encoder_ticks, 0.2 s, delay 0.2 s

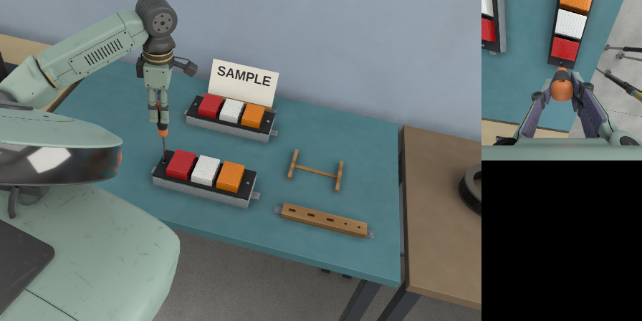R joints -73 113 63 99 62 111 29, 632 132 221, 0 0 -100, -91 -41 0, 31. Torso joints 609. Base. Camera -64 -344 894, 67 25 -70, 43 -90 10
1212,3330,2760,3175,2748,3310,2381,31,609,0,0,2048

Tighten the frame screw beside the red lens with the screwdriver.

1215,3327,2766,3175,2752,3307,2616,0,608,0,0,2048
